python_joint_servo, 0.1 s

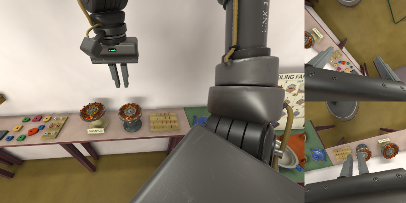R joints 154 30 -114 123 -69 50 -137, 380 -210 494, 3 -2 -100, 68 73 1, 14. L joints 139 11 -138 68 -81 56 131, 583 246 498, 0 0 -100, 0 100 0, 110. Torso joints 792. Base. Head -46 43. Camera 108 -60 693, 51 -53 -68, -72 -69 0
right.servo_j([2.691, 0.517, -1.997, 2.143, -1.212, 0.868, -2.391])
right.gripper.move(0.014)
left.servo_j([2.420, 0.186, -2.407, 1.185, -1.408, 0.985, 2.281])
left.gripper.move(0.110)
torso.move(0.792)
base.move(0.000, 0.000, 0.000)
head.move(-0.804, 0.752)

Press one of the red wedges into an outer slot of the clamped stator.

right.servo_j([2.670, 0.554, -2.009, 2.167, -1.231, 0.825, -2.228])
